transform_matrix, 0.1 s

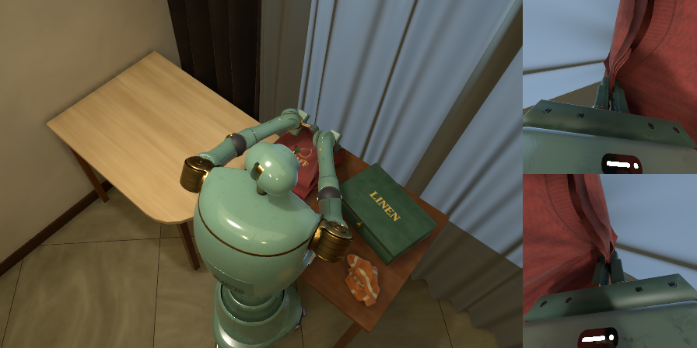R 680 -46 68, 60 -11 -79, 78 -15 61, 6. L 713 125 69, 60 -12 -79, -77 15 -62, 6. Base. Camera -495 -286 1615, 48 25 -84, 49 -87 2
right matrix: 0.192 0.779 0.597 0.680 0.981 -0.154 -0.114 -0.046 0.003 0.608 -0.794 0.068; gripper: 0.006
left matrix: -0.191 -0.774 0.604 0.713 -0.982 0.150 -0.118 0.125 0.000 -0.615 -0.788 0.069; gripper: 0.006
base: 0.000 0.000 0.000

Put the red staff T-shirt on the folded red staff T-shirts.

right matrix: 0.192 0.770 0.609 0.683 0.981 -0.153 -0.116 -0.047 0.004 0.620 -0.785 0.070; gripper: 0.022
left matrix: -0.185 -0.772 0.608 0.717 -0.983 0.144 -0.117 0.124 0.002 -0.619 -0.785 0.072; gripper: 0.010
